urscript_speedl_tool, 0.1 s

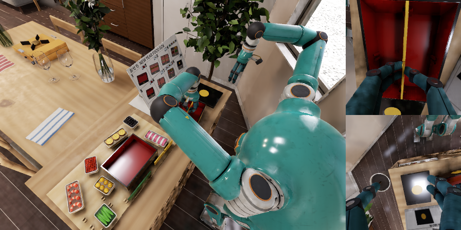R 372 584 735, 0 100 -1, -64 0 -77, 100, tips 0 -59 145, 12 58 147, -12 58 147. L 120 727 603, 5 100 -1, -91 5 42, 0, tips 0 8 144, 12 -8 146, -12 -8 146. Base. Camera 777, 4 79 61, 100 -4 0

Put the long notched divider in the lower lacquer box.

speedl(in_tool([0.000, 0.000, 0.000, 0.00, 0.00, 0.00]), a=5) # right
rq_move(52) # right
set_thumb([0.000, 0.000, 0.000]) # right
set_index([0.000, 0.000, 0.000]) # right
set_middle([0.000, 0.000, 0.000]) # right
speedl(in_tool([-0.003, 0.006, 0.050, -0.02, 0.04, 0.00]), a=5) # left
rq_move(254) # left
set_thumb([0.000, 0.000, 0.000]) # left
set_index([0.000, 0.000, 0.000]) # left
set_middle([0.000, 0.000, 0.000]) # left
set_base([0.000, 0.000, 0.00])
